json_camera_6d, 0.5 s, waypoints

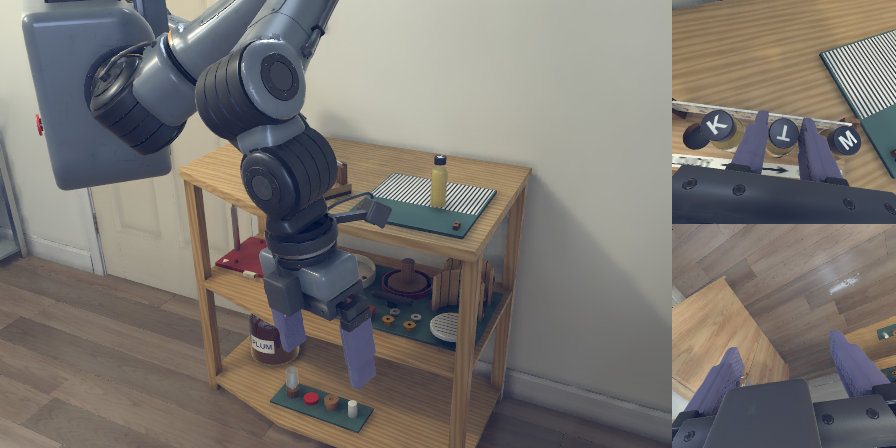R -11 135 697, 15 88 45, -70 -22 68, 94. L -64 -215 1669, 60 49 63, 51 38 -77, 33. Base. Camera 659, -2 -90 -44
{"right": {"position": [-0.011, 0.135, 0.697], "rotation": [-0.697, 0.416, -0.585, -0.701, -0.221, 0.678], "gripper": 0.094}, "left": {"position": [-0.064, -0.215, 1.669], "rotation": [0.614, -0.789, 0.021, 0.510, 0.376, -0.774], "gripper": 0.033}, "base": [0.000, 0.000, 0.000]}

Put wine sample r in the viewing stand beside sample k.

{"right": {"position": [-0.011, 0.135, 0.697], "rotation": [-0.697, 0.416, -0.585, -0.701, -0.221, 0.678], "gripper": 0.094}, "left": {"position": [-0.063, -0.233, 1.659], "rotation": [0.607, -0.794, 0.020, 0.509, 0.370, -0.777], "gripper": 0.044}, "base": [0.000, 0.000, 0.001]}
